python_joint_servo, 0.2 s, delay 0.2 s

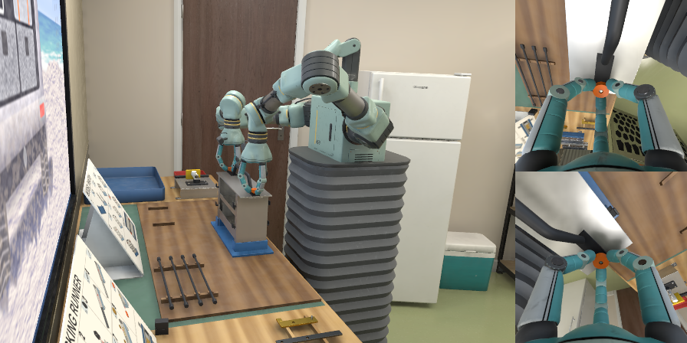R joints 79 34 -67 121 145 -140 -150, 410 -141 232, 0 0 -100, 32 -95 0, 21, tips 0 -18 146, 15 9 147, -16 9 146. L joints 125 32 -128 123 127 -71 136, 405 152 231, 0 0 -100, -78 -63 0, 19, tips 0 17 147, 15 -9 147, -16 -10 146. Torso joints 453. Base. Camera 814 1435 611, -30 -93 -23, -95 30 4
right.servo_j([1.386, 0.602, -1.177, 2.119, 2.525, -2.438, -2.611])
right.gripper.move(0.021)
right.move_thumb(0.000, -0.018, 0.146)
right.move_index(0.015, 0.009, 0.147)
right.move_middle(-0.016, 0.009, 0.146)
left.servo_j([2.180, 0.551, -2.232, 2.152, 2.211, -1.237, 2.373])
left.gripper.move(0.019)
left.move_thumb(0.000, 0.017, 0.147)
left.move_index(0.015, -0.009, 0.147)
left.move_middle(-0.016, -0.010, 0.146)
torso.move(0.453)
base.move(0.000, 0.000, 0.000)

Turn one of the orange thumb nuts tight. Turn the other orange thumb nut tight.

right.servo_j([1.426, 0.614, -1.234, 2.116, 2.474, -2.348, -2.391])
right.gripper.move(0.004)
right.move_thumb(0.000, -0.010, 0.143)
right.move_index(0.005, 0.003, 0.141)
right.move_middle(-0.005, 0.003, 0.141)
left.servo_j([2.136, 0.576, -2.170, 2.150, 2.212, -1.304, 2.116])
left.gripper.move(0.004)
left.move_thumb(0.000, 0.010, 0.144)
left.move_index(0.008, -0.005, 0.143)
left.move_middle(-0.008, -0.005, 0.143)
base.move(0.000, 0.000, 0.001)
